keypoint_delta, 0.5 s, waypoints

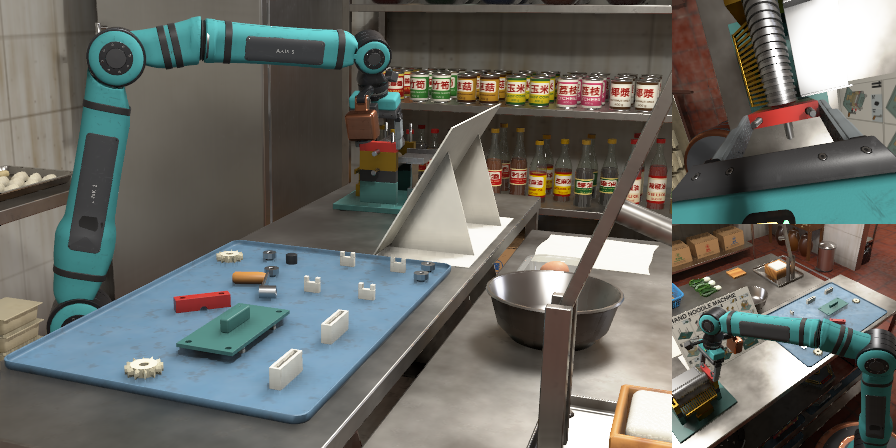R 101 331 2089, 11 95 29, 94 0 -34, 89. Base. Camera 495, 0 25 97, 100 0 0

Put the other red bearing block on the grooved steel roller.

R501502500485501505513501495 B500500500
